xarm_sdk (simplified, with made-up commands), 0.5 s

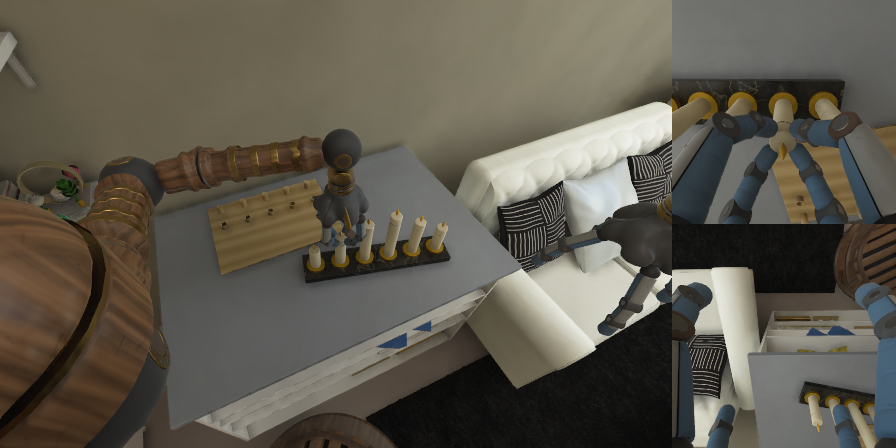R 584 -340 278, 2 -1 -100, 0 100 -1, 195, tips 0 -110 179, 109 0 179, 0 109 179, -109 0 179. L 578 206 150, -1 0 -100, -98 22 1, 26, tips 0 22 178, 23 0 178, 0 -24 178, -22 0 179. Base. Head 22 50. Camera 108 28 806, 59 24 -77, 37 -93 0
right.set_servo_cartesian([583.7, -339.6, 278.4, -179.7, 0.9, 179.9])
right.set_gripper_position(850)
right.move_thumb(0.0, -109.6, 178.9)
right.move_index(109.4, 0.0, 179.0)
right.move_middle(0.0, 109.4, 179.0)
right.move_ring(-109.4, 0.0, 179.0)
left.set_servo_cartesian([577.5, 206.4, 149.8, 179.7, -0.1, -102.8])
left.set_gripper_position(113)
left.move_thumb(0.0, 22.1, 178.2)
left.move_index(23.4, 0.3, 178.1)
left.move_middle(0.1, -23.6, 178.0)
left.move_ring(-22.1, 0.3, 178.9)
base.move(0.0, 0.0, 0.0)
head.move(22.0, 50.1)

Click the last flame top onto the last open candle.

right.set_servo_cartesian([583.3, -339.8, 278.5, -179.7, 0.9, 179.9])
left.set_servo_cartesian([575.8, 205.5, 131.8, 180.0, 0.0, -103.2])
left.set_gripper_position(43)
left.move_thumb(0.0, 10.7, 171.9)
left.move_index(7.1, 0.2, 169.6)
left.move_middle(0.0, -7.5, 169.6)
left.move_ring(-3.9, 0.1, 168.5)
base.move(0.0, 0.2, 0.0)
